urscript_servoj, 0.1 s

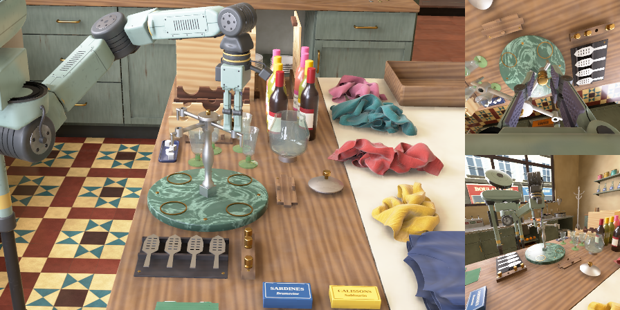R joints -64 115 76 92 64 102 -18, 707 109 257, 0 0 -100, -26 -97 0, 30. Torso joints 617. Base. Camera 708 -1403 858, 0 91 -42, 100 1 2
servoj([-1.1169, 2.0069, 1.3343, 1.6004, 1.1151, 1.7722, -0.3207])
rq_move(192)
set_torso([0.617])
set_base([0.000, 0.000, 0.0000])

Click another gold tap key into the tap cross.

servoj([-1.1141, 2.0159, 1.3274, 1.5874, 1.1078, 1.7828, -0.3164])
set_base([0.000, 0.000, 0.0001])
